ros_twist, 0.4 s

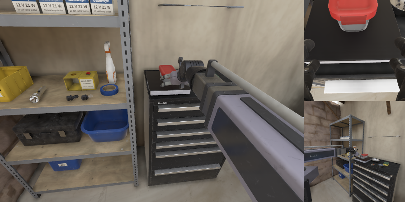R 595 -561 108, 57 -58 -58, -71 -70 0, 118, tips 19 -67 147, 18 67 147, -18 66 147, -18 -67 147. Camera 267 67 436, 51 -67 -55, -79 -62 2

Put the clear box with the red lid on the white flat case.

twist: {linear: {x: -0.016, y: 0.017, z: 0.003}, angular: {x: -0.01, y: -0.01, z: 0.00}}
gripper: {position: 0.118}
thumb: {thumb_x: 0.000, thumb_y: 0.000, thumb_z: 0.000}
index: {index_x: 0.000, index_y: 0.000, index_z: 0.000}
middle: {middle_x: 0.000, middle_y: 0.000, middle_z: 0.000}
ring: {ring_x: 0.000, ring_y: 0.000, ring_z: 0.000}
